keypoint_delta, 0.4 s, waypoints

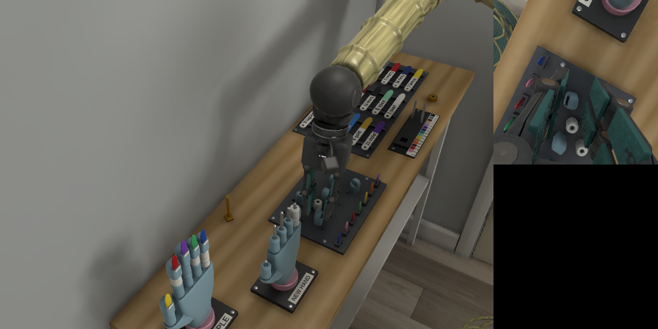R 118 720 681, -8 97 -21, -93 0 36, 26. Camera 791, -2 67 74, 100 3 0

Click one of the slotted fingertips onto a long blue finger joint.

R499538501499499499500499501
